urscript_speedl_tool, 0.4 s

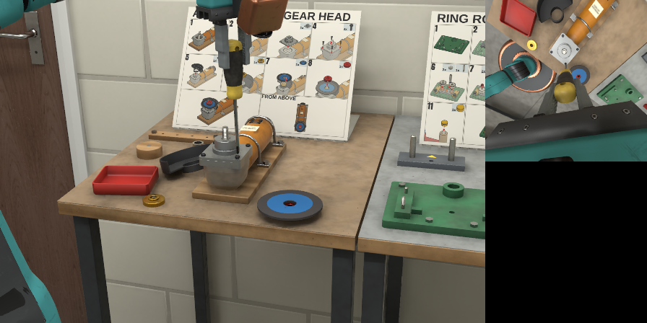R -22 268 1114, 1 100 0, 82 -1 58, 31. Camera 532, -1 38 93, 100 3 0

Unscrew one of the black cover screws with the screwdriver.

speedl(in_tool([0.000, 0.000, 0.021, 0.01, 0.00, 0.06]), a=5)
rq_move(205)
